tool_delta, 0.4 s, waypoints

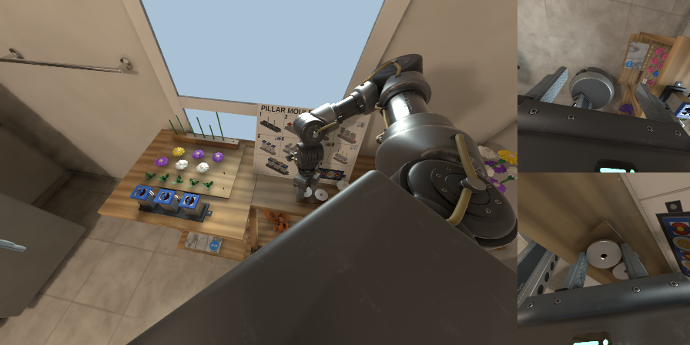R 189 611 356, 14 99 -10, 60 0 80, 53. L -605 448 40, 0 100 0, 24 0 97, 110. Base. Head -34 54. Camera 650, 0 81 59, 100 0 0

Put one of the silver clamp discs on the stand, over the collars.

R524460408506500535486 L500499500 B500500500
